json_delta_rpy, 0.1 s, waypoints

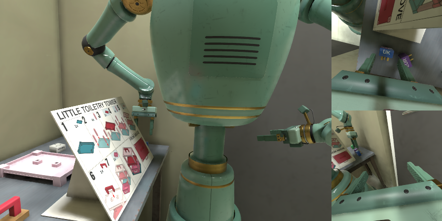R 146 -257 141, 71 65 -28, 68 -73 3, 110. L 276 256 94, -18 1 -98, 9 100 0, 62. Base. Camera -631 124 346, 99 3 -16, 4 -100 4

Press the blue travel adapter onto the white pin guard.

{"right": {"position": {"x": -0.1, "y": -0.1, "z": 0.2}, "rotation": {"roll": 0.1, "pitch": 0.0, "yaw": -0.3}}, "left": {"position": {"x": -5.1, "y": -1.4, "z": -36.3}, "rotation": {"roll": 0.2, "pitch": -0.4, "yaw": 0.2}}}
